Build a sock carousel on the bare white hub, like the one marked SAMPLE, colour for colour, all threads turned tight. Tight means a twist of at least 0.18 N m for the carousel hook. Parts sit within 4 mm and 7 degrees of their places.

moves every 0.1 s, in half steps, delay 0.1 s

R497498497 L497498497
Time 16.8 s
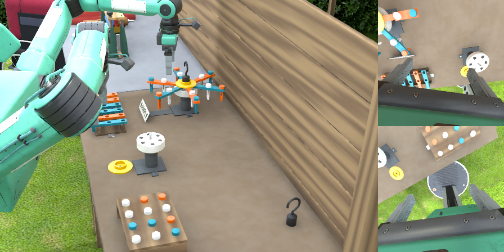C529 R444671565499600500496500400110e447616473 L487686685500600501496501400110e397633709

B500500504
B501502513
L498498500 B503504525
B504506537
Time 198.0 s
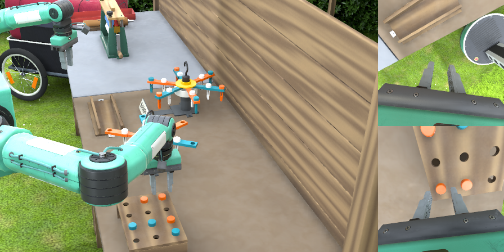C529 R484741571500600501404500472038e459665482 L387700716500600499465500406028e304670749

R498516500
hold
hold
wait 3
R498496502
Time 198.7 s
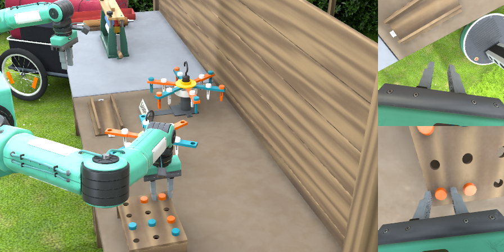C529 R484745571500600501404500472038e460666483 L387700716501600499465500406028e304670749

hold
hold
hold
R498498500500498500462
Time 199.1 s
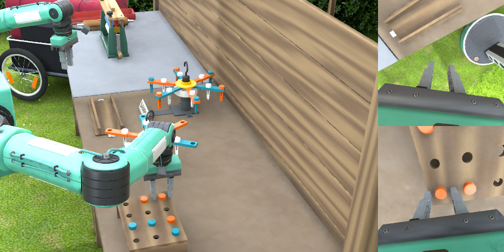C529 R484745571500600501404500472038e460666483 L387700716501600499465500406028e304670749

hold
hold
hold
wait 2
R498484498
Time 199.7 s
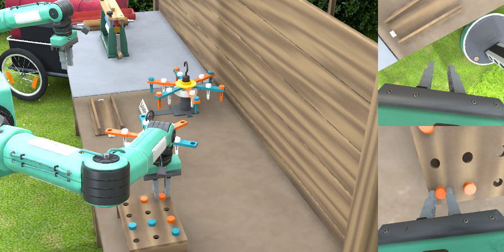C529 R484745571500600501404500471021e460666483 L387700716501600499465500406028e304670749

R498462498
R496430499
R494404499e492468498
R493390503
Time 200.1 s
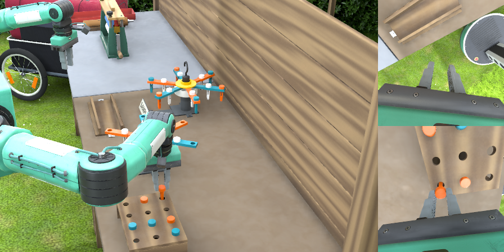C529 R484734571500600501404500471021e459665482 L387700716500600499465500406028e304670749

R487394513
R466420541500502500500
R445446570e528458558
R432474593e539456583
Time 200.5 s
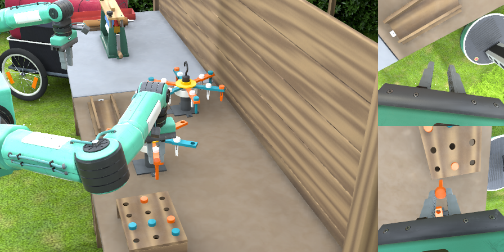C529 R479714577500600501404500472021e459657484 L387700716501600500465500406028e304669749

R427490606e542456602
R429500613500502500500e542458614
R433500616e538464623
R438500617e532474630
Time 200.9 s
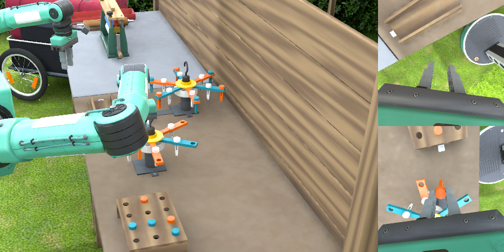C529 R464712600501600499404501473021e467647505 L387700716500600500465500406028e304669749

R446498621502502502500e523476634
R453500625e514482638
R463498627502502500500e505488639
R475498628e498496635
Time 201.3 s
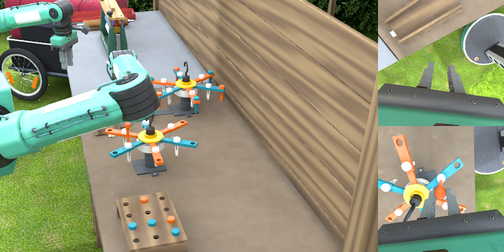C529 R453712627500600499403500474021e472641534 L387700716501600499465500406028e304670749

R487498630e491504631
R503500630502502500500e484512626
R521500626
R542498614
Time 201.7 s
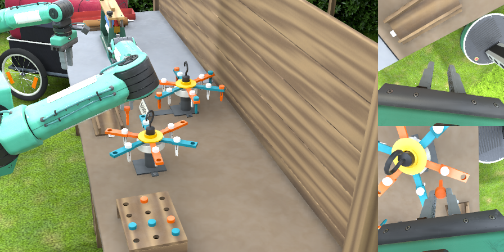C529 R451712656500600499403499475021e470641562 L387700716501600499465500406028e304669749

R554498598
R547498564502502498500
R530498531
R517496508
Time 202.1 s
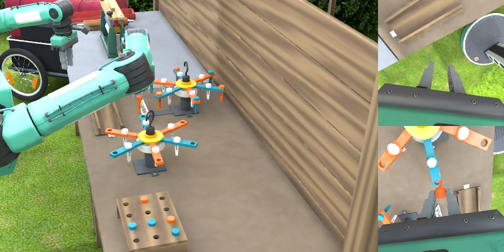C529 R460713674500600499403499476021e465646581 L387700716501600499465500406028e304669749

hold
hold
R500500498
hold
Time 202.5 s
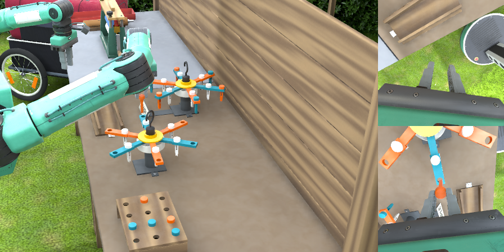C529 R461712675500600500403500476021e465646582 L387700716501600499465500406028e304669749

hold
hold
R501498494
hold
hold
